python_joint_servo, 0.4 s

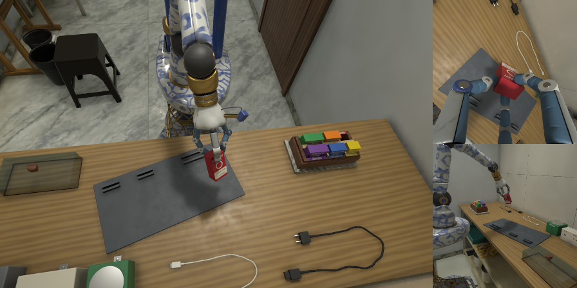R joints -7 3 -4 116 12 30 51, 543 54 1036, 51 13 -85, 50 -85 17, 33, tips 0 -22 146, 23 14 146, -22 13 146. Torso joints 483. Base. Camera 838 -20 1610, -49 12 -87, 14 99 6
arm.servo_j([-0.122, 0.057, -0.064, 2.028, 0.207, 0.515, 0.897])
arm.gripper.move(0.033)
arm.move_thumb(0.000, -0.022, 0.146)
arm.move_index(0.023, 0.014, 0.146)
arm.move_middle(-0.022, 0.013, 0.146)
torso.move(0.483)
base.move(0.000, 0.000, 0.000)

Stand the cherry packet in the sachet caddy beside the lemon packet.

arm.servo_j([-0.220, -0.021, 0.020, 2.154, 0.020, 0.323, 1.307])
arm.gripper.move(0.019)
arm.move_thumb(0.000, -0.018, 0.144)
arm.move_index(0.014, 0.010, 0.143)
arm.move_middle(-0.013, 0.010, 0.144)
